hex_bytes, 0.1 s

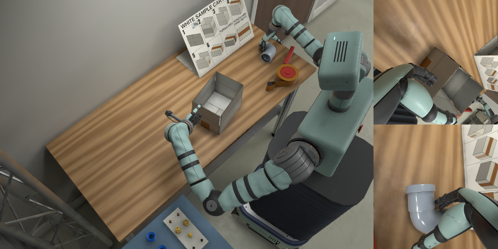R 402 1357 1237, 43 90 2, -90 43 -6, 80, tips 13 -7 104, 18 86 105, 3 85 105. L 7 1198 742, 58 -1 82, 7 -100 -6, 66, tips 13 0 104, 18 -79 105, 3 -78 106. Base. Camera 1419, -3 87 49, 100 4 0

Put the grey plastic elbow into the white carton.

7FD83085880080080001A8008008008008008008008008008008008008008008002E0800800800800800800800800800800800800
